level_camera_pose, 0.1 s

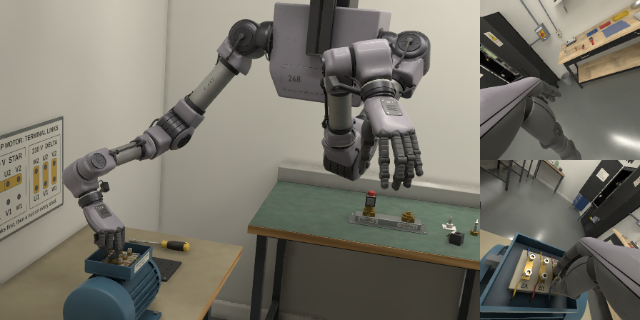R -294 667 1465, 0 100 0, 82 0 -57, 9, tips 15 35 125, 21 59 125, 5 59 126, -11 40 66, -27 38 59. L 271 284 1053, 0 100 0, -24 0 97, 96, tips 15 12 123, 26 -105 124, 5 -106 125, -16 -106 122, -40 -102 103. Base. Camera 883, 2 26 97, 100 -7 0
R426667616500600500582500443009t500500500i500500500m500500500r500500500l500500500 L568571513500600500476500597096t500500500i500500500m500500500r500500500l500500500 B500500500

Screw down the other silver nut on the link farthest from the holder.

R426667616500600500582500443000t500505500i499494500m500495500
